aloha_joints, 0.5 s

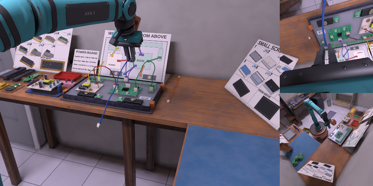R joints 7 0 92 5 69 -16, 726 -59 1051, 34 4 -94, -15 99 -1, 11. Base. Camera -105 -508 1347, 81 40 -44, 44 -90 -1
[0.116, -0.009, 1.611, 0.090, 1.196, -0.282, 0.10, 0.000, 0.000, 0.000]

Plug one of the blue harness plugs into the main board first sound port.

[-0.073, 0.067, 1.660, 0.009, 1.301, -0.073, 0.00, 0.000, 0.000, 0.000]
